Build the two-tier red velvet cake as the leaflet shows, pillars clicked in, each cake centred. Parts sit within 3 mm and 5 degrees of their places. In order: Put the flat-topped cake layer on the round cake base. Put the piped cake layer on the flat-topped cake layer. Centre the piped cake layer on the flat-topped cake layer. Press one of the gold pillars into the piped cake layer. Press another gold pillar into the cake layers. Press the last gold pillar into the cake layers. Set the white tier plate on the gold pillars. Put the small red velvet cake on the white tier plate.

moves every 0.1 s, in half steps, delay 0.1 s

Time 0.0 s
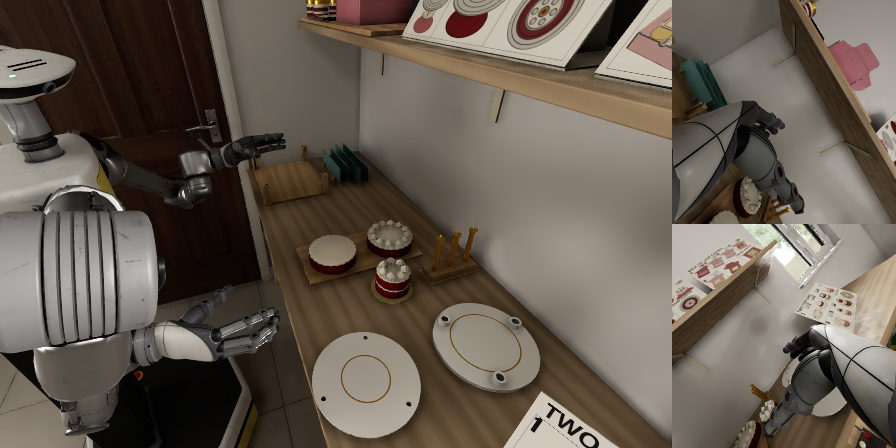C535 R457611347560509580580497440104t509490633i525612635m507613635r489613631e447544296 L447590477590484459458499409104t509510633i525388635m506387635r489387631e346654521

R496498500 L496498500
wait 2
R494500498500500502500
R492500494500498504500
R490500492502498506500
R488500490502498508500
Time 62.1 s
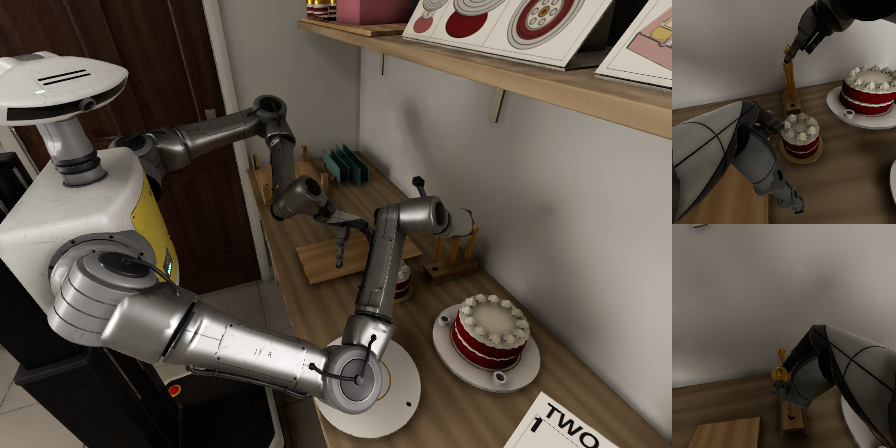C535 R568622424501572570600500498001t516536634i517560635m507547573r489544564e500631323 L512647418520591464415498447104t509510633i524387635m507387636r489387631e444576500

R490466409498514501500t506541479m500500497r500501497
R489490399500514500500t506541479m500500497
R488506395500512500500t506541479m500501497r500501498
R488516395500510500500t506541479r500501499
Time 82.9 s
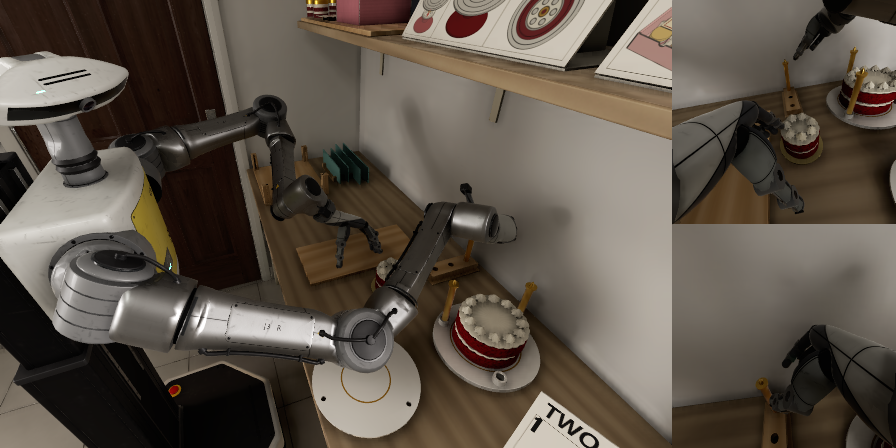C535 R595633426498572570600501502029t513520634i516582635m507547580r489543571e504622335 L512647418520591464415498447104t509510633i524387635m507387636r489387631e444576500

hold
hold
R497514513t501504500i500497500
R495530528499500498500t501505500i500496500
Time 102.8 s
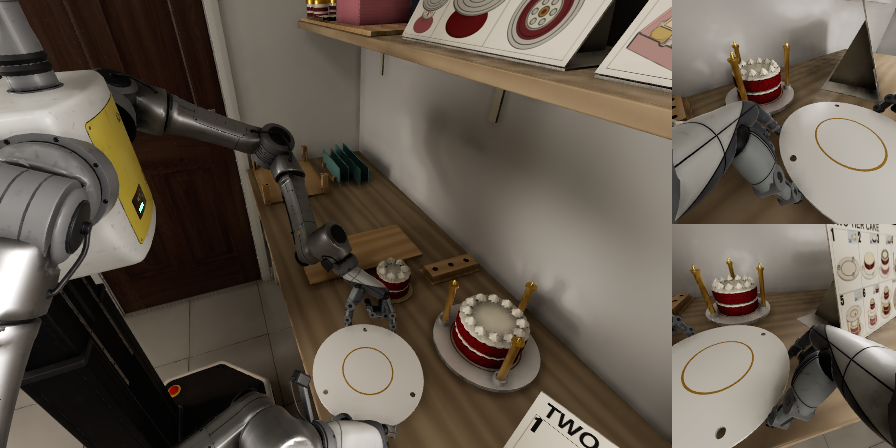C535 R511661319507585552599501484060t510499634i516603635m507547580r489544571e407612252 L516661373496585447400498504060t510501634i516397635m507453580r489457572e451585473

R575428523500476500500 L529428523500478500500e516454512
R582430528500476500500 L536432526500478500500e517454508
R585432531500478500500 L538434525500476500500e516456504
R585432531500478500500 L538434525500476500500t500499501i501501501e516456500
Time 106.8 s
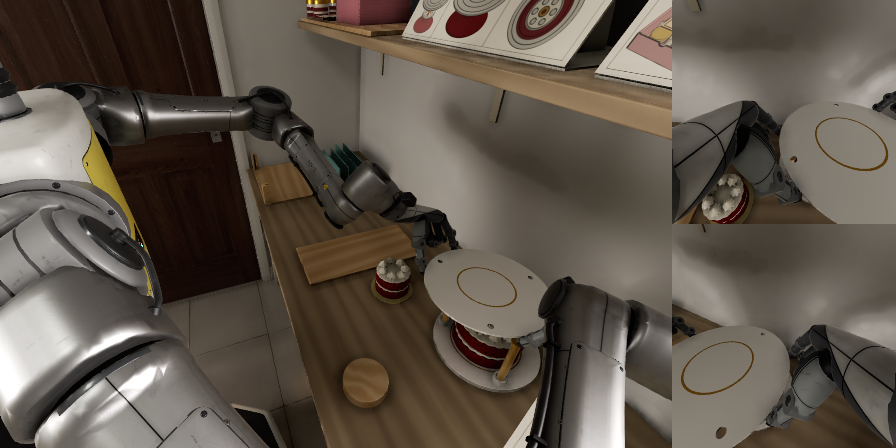C535 R586618339469585543583502556058t510500634i516602635m507547579r489544570e514577244 L553618383533585459423498436058t510500634i516398635m507453579r489456570e455559450

R550512537500484500500 L527510514500484500500
R563514544500480498500 L531514516500480500500
R563514548500480498500 L533516518500478500500
R555514545498482498500 L529518516500480498500e520514463
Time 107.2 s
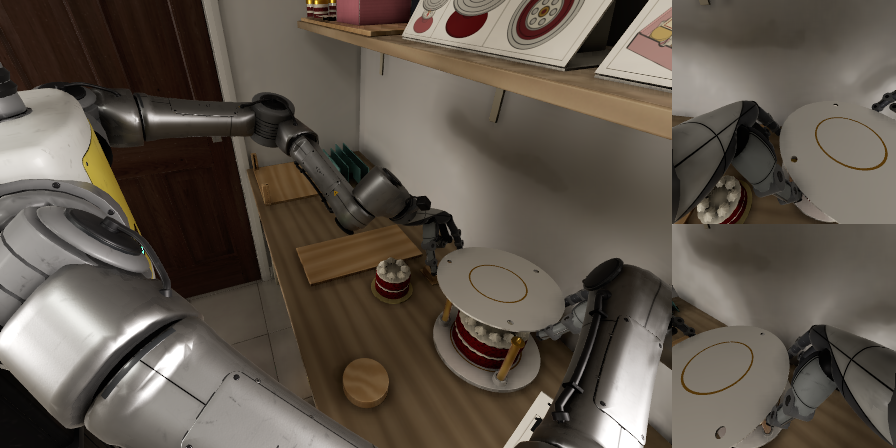C535 R599622347463584539575502566058t510500634i516602635m507547579r489544570e524580263 L560622386538585463433498426058t510500634i516398635m507453579r489456570e457563444

R538520534498486498500 L521522513500486498500e514516469
R521528523500492498500 L510528507502490500500
R509536513500496498500 L504534502
R502538506498496498500 L500536500500496498500
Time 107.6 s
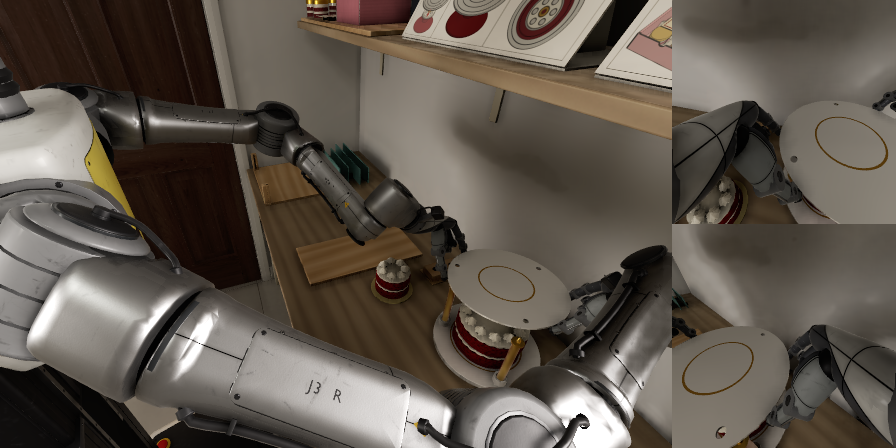C535 R605628352460584536570502572058t510500634i516602635m507547579r489544570e528580279 L564628388540585467438498421058t510500634i515398635m507453579r489456570e459566439

R498532504 L498534500
R496526502 L496526500500498500500
R494514500 L496514498
R494504498
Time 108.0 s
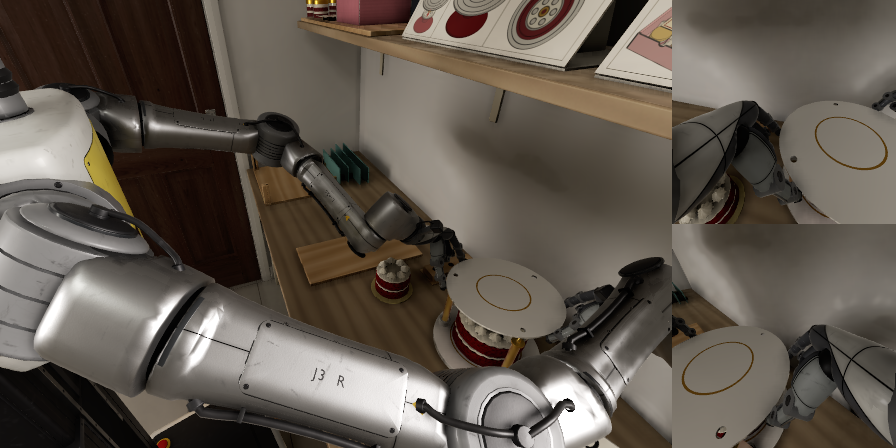C535 R606634353460585535569502573058t510500634i516602635m507547579r489544570e529582283 L564634388541585467440498420059t510500634i515398635m507453579r489456570e459571437

hold
hold
hold
R496502498504502498500 L498498500504500498500
R496506496508502498500 L498500498508502498500
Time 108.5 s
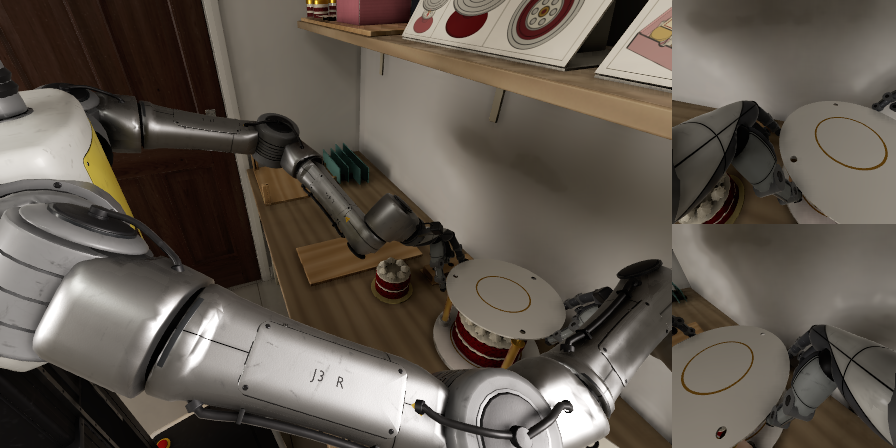C535 R606635353460585535569502573058t510500634i516602635m507547579r489544570e528582282 L564634388541585467439498420059t510500634i515398635m507453579r489456570e459571437

R494510496 L498506498e509498485
R494510498 L498510500
R494512500502500500500 L498512502
R494512502 L496512500
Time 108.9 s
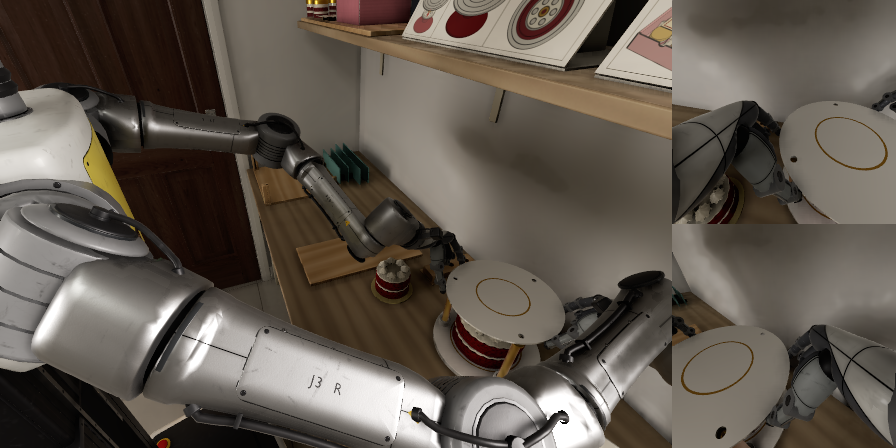C535 R606637352461584539569499572058t510500634i516602635m507547579r489544570e528584283 L565636388541586470439502421059t510500634i515398635m507453579r489456570e459572436

R494510502 L496510500
R494508500 L496510498
R494504500 L496508498
hold
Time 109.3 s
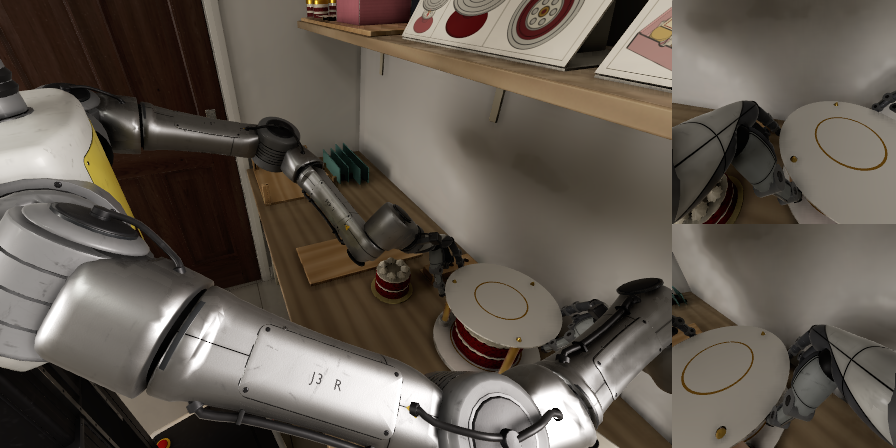C535 R606640352461583539569499572058t510500634i516602635m507547579r489544570e527585284 L565639388542586469439502421059t510500634i515398635m507453579r489456570e459574435

R496498500 L498500500
hold
hold
hold
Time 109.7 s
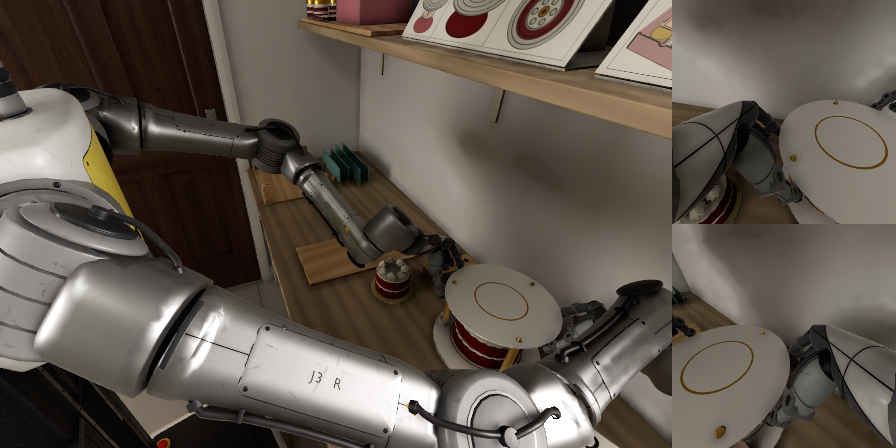C535 R606641352461583539569499572058t510500634i516601635m507547579r489544570e528585285 L565640388542586470439502421059t510500634i516398635m507453579r489456570e459574435

hold
R494496498
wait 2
R494496500t500499500i500501500m500500501r500500502
hold
Ri500502500
R496496498t500499500 L496498502
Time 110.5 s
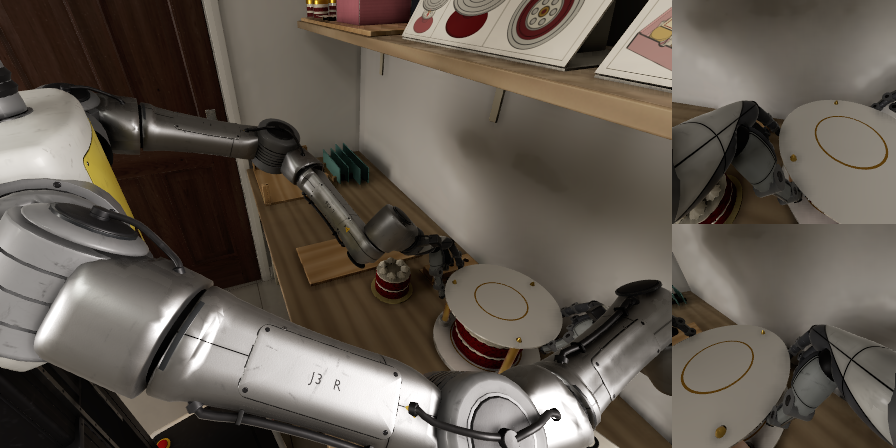C535 R606641352461583539569499572059t510500634i516603635m507547580r489544572e527585284 L565640388542586470439502421059t510500634i516398635m507453579r489456570e459574435

R500498494t500496500i500505500 L490500507t500502500i501498500
R505498490t499493500i500507500 L485500511t499507500i501493500m500500501r500500501
R511494487t499491499i500508499 L479496515t498510499i500490499
R513488487t499494499i500504499 L477488515m500500501
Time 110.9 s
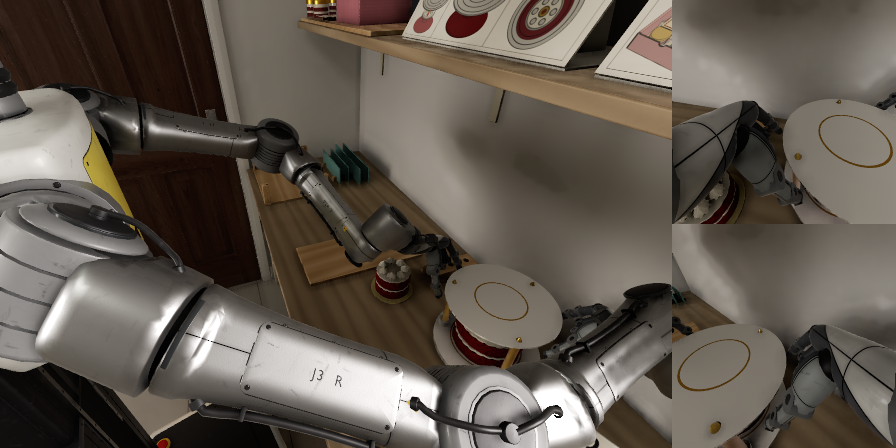C535 R608641350461583539569498572070t509492634i516611635m507547580r489544572e529583287 L562640390542586470439502421069t509507634i516391635m507453579r489457571e457574438

R509472489 L481474513i500497499e497482518
R505454490 L487458511e503470516
R501440490 L490442507e503464516
R500434494 L490436505e505462514
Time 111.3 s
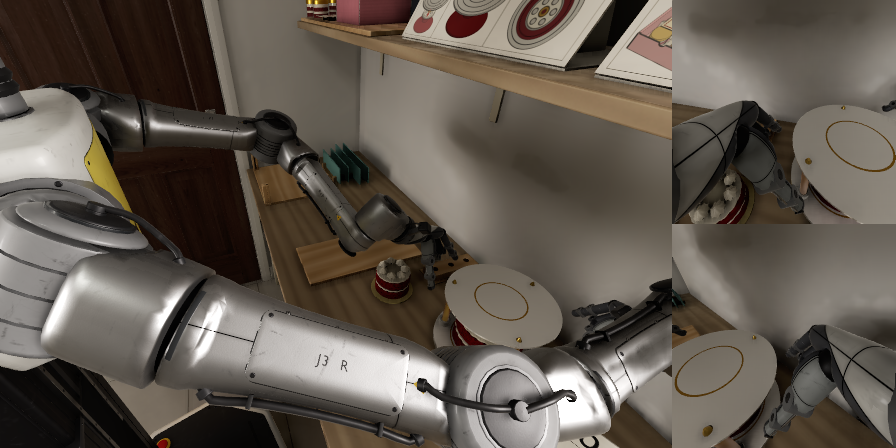C535 R611633348461583539569499572072t509490633i516608635m507547580r489544572e530579286 L560632392542586470439502421073t509510633i516390635m507453580r489456571e456569443

R500438496 L492440504
R498448498 L492450504500500500500
R496470498 L494472502
L496488500
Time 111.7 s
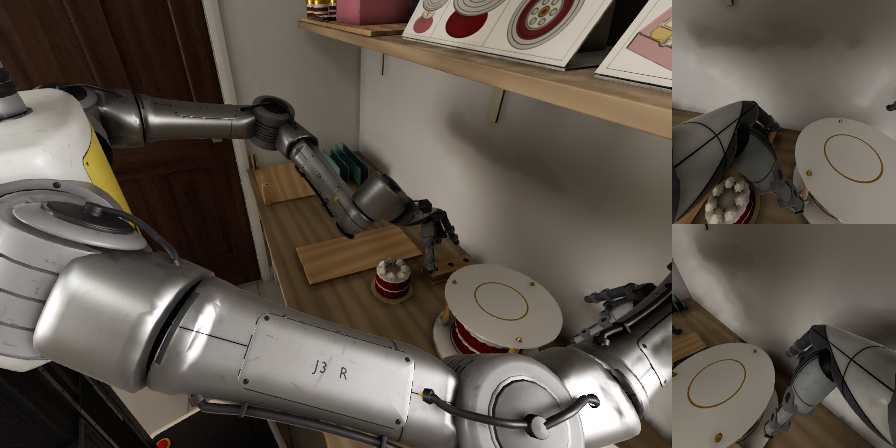C535 R611623347461584539569499572072t509490633i516608635m507547580r489544572e531576283 L559622393542586470439502421073t509510633i516390635m507453580r489456571e456563446

hold
hold
R494496500
Li501497499m500500505r500500501
Li504497499m499499521r500502514
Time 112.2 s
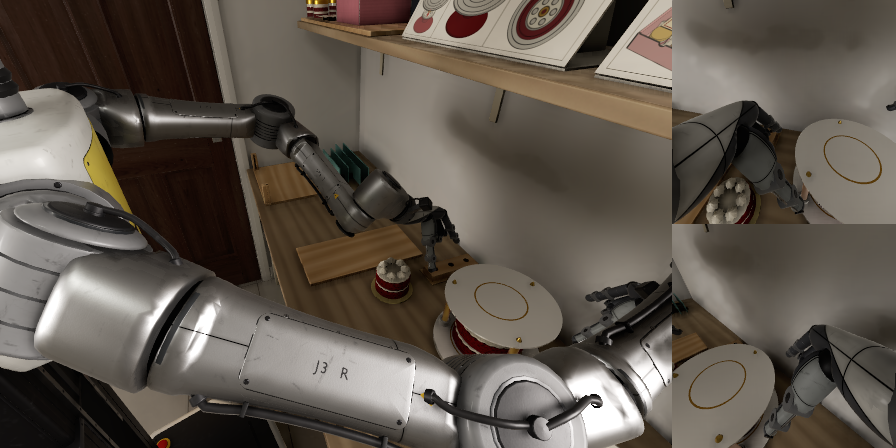C535 R611623347461583539569499572072t509490633i516608635m507547580r489544572e531576283 L559622393542586470439502421073t509510633i516390635m507453580r489456571e456563446

Li507497500m498477545r499489542
Li507497499m499443548r499458557
Li505497499m501439532r499431544
Lr501448519
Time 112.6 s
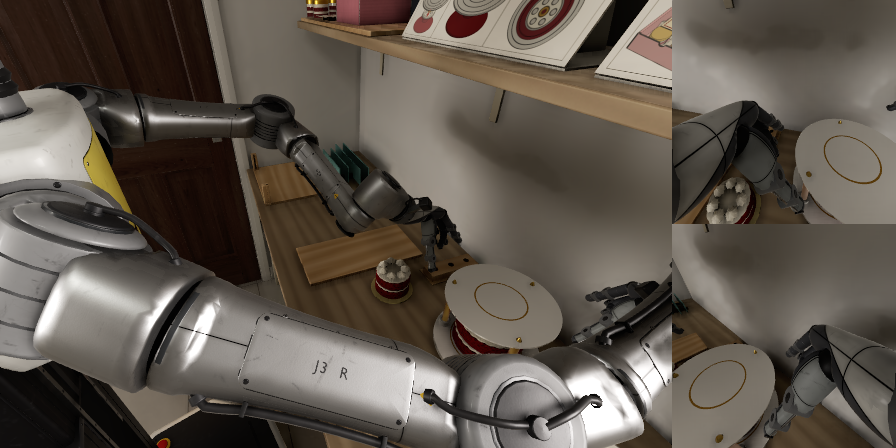C535 R611623347461583539569499572072t509490633i516608635m507547580r489544572e531576283 L559622393542586470439502421091t509510633i524388635m505417632r488434624e456563446

Lm501482500r501474501
Lr501488498
hold
L494498504
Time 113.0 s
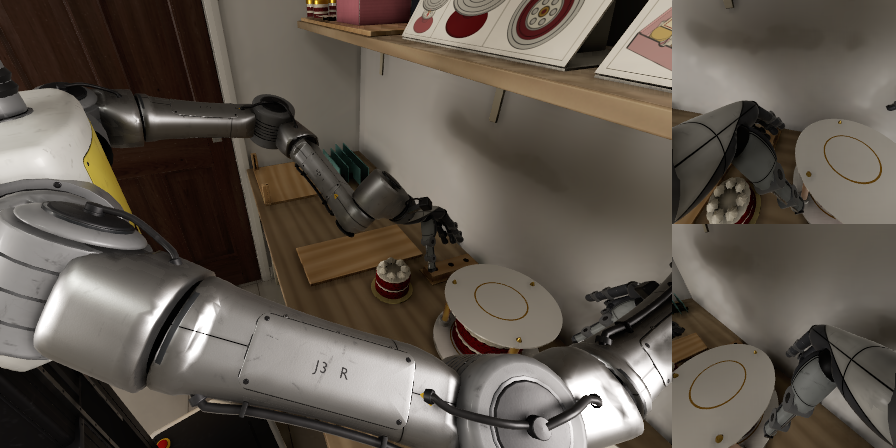C535 R611623347461583539569499572072t509490633i516608635m507547580r489544572e531576283 L559622393542586470439502421104t509510633i525388635m506388635r489390632e456563446

L481492523500508498500
L465486544498514498500e465486554
L448484565496522498500e441482580
L439486578494526496500e422486591
